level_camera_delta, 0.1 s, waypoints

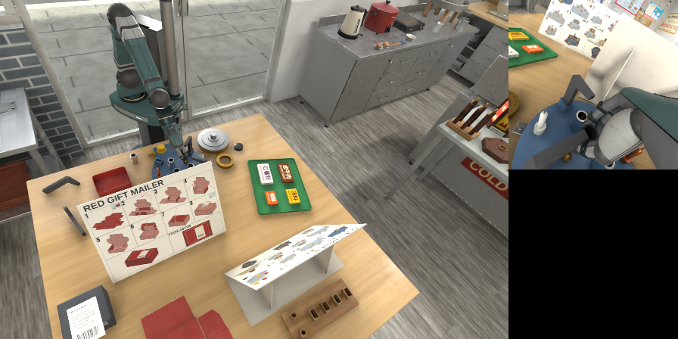R -183 899 822, 22 97 7, 31 0 -95, 19, tips 15 29 124, 24 62 126, 6 63 126. Base. Camera 1007, 10 76 64, 99 -13 0

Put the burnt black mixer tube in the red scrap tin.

R496472486500498500486t501512497i499492498m500495498 B500500500
